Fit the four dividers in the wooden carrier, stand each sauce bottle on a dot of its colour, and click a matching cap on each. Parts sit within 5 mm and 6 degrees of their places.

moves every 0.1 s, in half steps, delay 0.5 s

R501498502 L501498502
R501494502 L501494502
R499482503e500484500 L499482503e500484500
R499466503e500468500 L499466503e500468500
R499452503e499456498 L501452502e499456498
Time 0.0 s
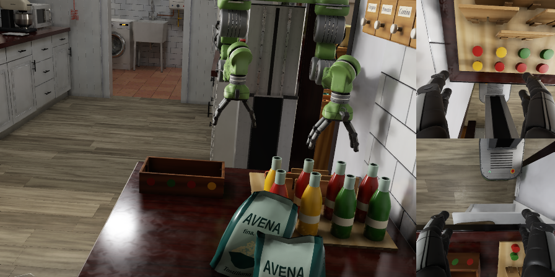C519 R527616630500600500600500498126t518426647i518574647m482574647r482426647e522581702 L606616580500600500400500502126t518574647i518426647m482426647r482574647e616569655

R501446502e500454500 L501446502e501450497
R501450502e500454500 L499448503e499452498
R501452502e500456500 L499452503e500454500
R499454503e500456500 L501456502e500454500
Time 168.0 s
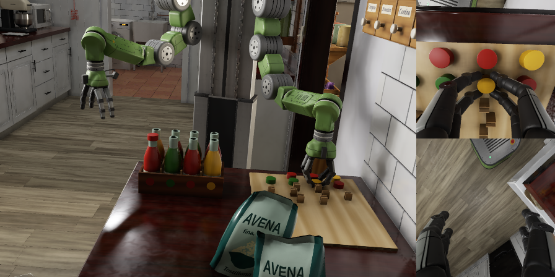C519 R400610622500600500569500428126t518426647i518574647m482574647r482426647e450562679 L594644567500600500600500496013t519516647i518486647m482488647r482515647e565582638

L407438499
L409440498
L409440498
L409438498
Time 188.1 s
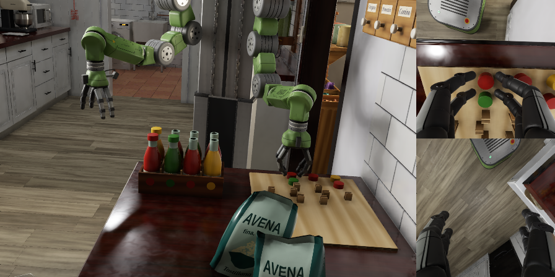C519 R400610622500600500569500428126t518426647i518574647m482574647r482426647e450562679 L576643579500600500600500496032t519524647i518475646m482475646r482524647e557585654

Lt500495500i500504500m500504500r500495500
Lt500495500i500504500m500504500r500495500
Lt500494500i500505500m500504500r500495500
Lt500496500i500500501m500504500r500497500
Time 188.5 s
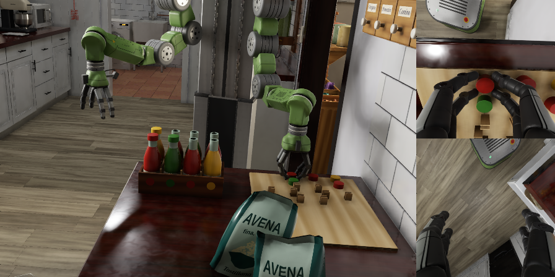C519 R400610622500600500569500428126t518426647i518574647m482574647r482426647e450562679 L576645579500600500600500496021t519517647i518480646m482480646r482519647e557586654

L498502504t500497498i500504498m500504498r500495498
L498490504t500497498i500505498m500504498
L495472503
L483448499
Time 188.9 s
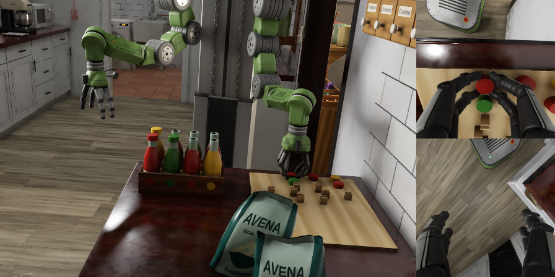C519 R400610622500600500569500428126t518426647i518574647m482574647r482426647e449562679 L576645579500600500600500496012t519512647i518485647m482484646r482513647e557586654

L465432496
L443426491
L424424488
L416424487
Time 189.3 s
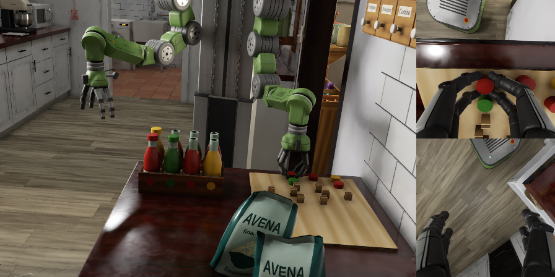C519 R399610622500600500569500428126t518426647i518574647m482574647r482426647e449562679 L576644579500600500600500496010t519511647i518485647m482485646r482512647e557586654

L416424487
L413422486
L414424488
L414426488
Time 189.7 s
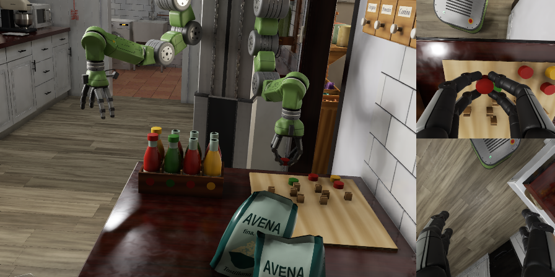C519 R400610622500600500569500428126t518426647i518574647m482574647r482426647e450562679 L566630578500600499600500496010t519511647i518485647m482485646r482512647e557583653

L412428487501500502500
L407438487
L402448486
L395460483
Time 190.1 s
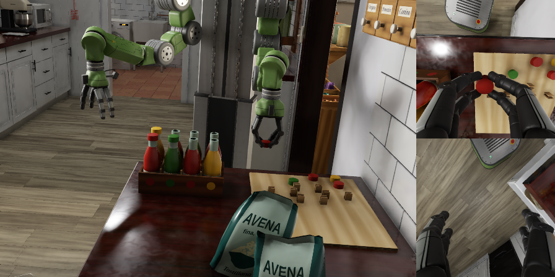C519 R399610622500600500569500428126t518426647i518574647m482574647r482426647e450562679 L548613575500600500600500496010t519511647i518485647m482485646r482512647e554577649

L394472482
L392484483
L391494484
L388498483
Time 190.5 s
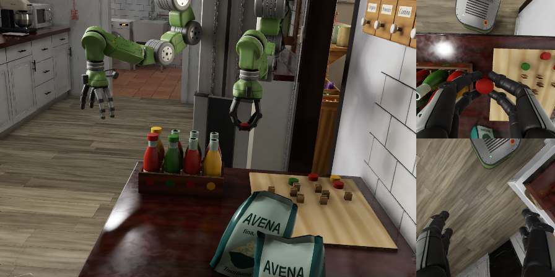C519 R399610622500600500569500428126t518426647i518574647m482574647r482426647e450562679 L529599572500600500600500496010t519511647i518485647m482485646r482512647e550566642

L391498484
L401498484
L419498487
L443498491
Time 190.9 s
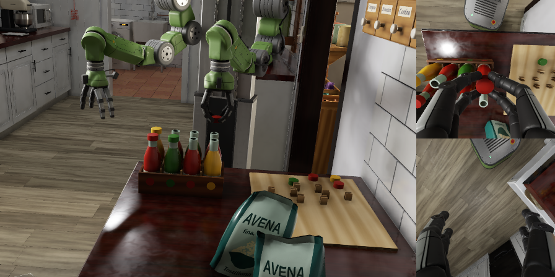C519 R399610622500600500569500428126t518426647i518574647m482574647r482426647e450562679 L505594568501600501600499496010t519511647i518485647m482485646r482512647e540559633

L466500495
L487500499
hold
hold
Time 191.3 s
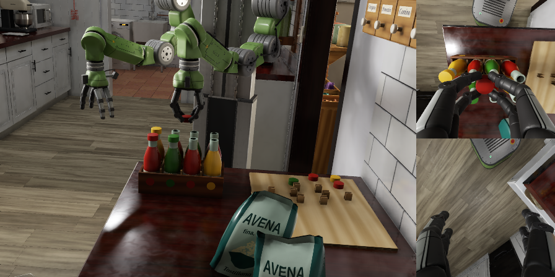C519 R399610622500600500569500428126t518426647i518574647m482574647r482426647e450562679 L483594565501600501600499496010t519511647i518485647m482485646r482512647e527558623

hold
hold
hold
hold
